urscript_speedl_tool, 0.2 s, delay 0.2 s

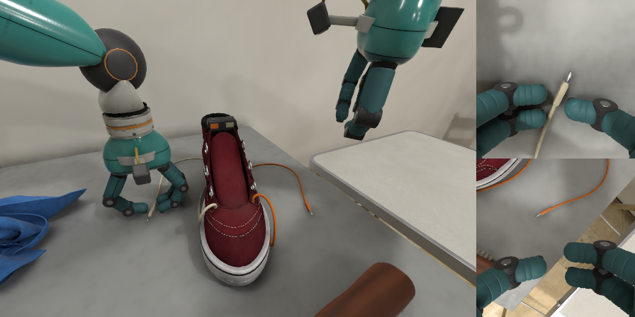R 147 104 262, -3 98 17, 35 -15 92, 14, tips 0 -16 130, 12 15 131, -12 15 130. L -148 262 273, 1 100 -2, -92 0 -40, 14, tips 0 16 129, 12 -15 130, -12 -15 130. Base. Head -12 30. Camera 1061, 0 50 86, 100 0 0

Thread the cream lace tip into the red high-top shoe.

speedl(in_tool([0.000, 0.000, 0.000, 0.00, 0.00, 0.00]), a=5) # right
rq_move(227) # right
set_thumb([0.000, 0.000, 0.000]) # right
set_index([0.000, 0.000, 0.000]) # right
set_middle([0.000, 0.000, 0.000]) # right
speedl(in_tool([-0.001, 0.005, -0.007, 0.00, 0.00, 0.00]), a=5) # left
rq_move(227) # left
set_thumb([0.000, 0.000, 0.000]) # left
set_index([0.000, 0.000, 0.000]) # left
set_middle([0.000, -0.005, 0.005]) # left
set_base([0.000, 0.000, 0.00])
set_head([0.00, 0.00])
